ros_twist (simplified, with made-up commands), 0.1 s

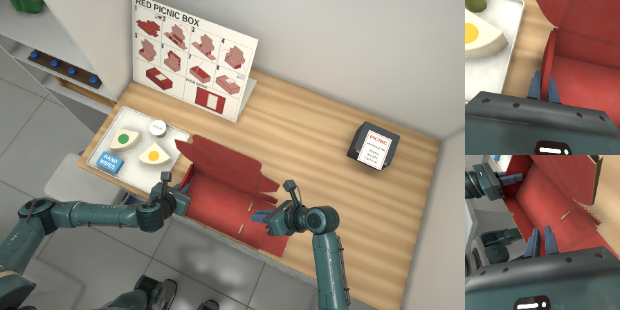R 464 -155 100, -14 67 -73, 78 -38 -49, 11. L 466 93 29, 63 0 -78, -1 -100 -1, 9. Base. Camera 317 -143 967, 31 14 -94, 41 -91 0

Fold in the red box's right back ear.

right_twist: {linear: {x: -0.011, y: -0.028, z: 0.002}, angular: {x: -0.05, y: 0.40, z: -0.60}}
right_gripper: {position: 0.014}
left_twist: {linear: {x: 0.000, y: 0.000, z: 0.000}, angular: {x: 0.00, y: 0.00, z: 0.00}}
left_gripper: {position: 0.005}
cmd_vel: {linear: {x: 0.000, y: 0.000}, angular: {z: 0.00}}
